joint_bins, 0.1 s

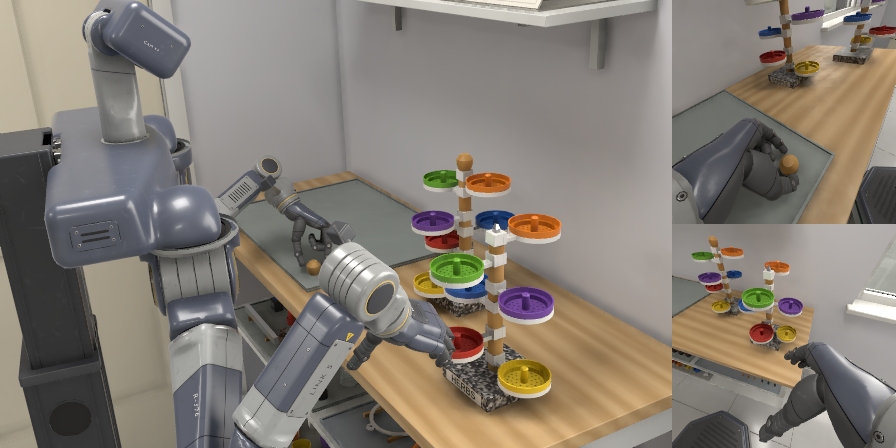R joints 94 55 -48 121 96 -104 22, 322 -291 1072, -13 47 -87, 99 12 -8, 96, tips 15 -12 123, 21 106 124, 4 106 125, -13 107 122, -28 104 102. L joints 78 44 -42 71 76 -102 -39, 407 422 898, -18 -43 -88, -92 40 0, 21, tips 15 -21 125, 15 -71 126, 6 -44 74, -10 -40 66, -22 -39 60. Torso joints 585. Base. Camera 0 -1142 1631, 26 89 -37, 95 -31 -7

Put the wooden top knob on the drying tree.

128 128 128 128 128 128 128 255 128 128 128 128 128 128 128 128 128 128 128 128 128 128 128 128 128 128 128 128 128 128 36 128 126 128 128 131 128 128 128 128 128 128 128 128 128 128 128 128 128 128
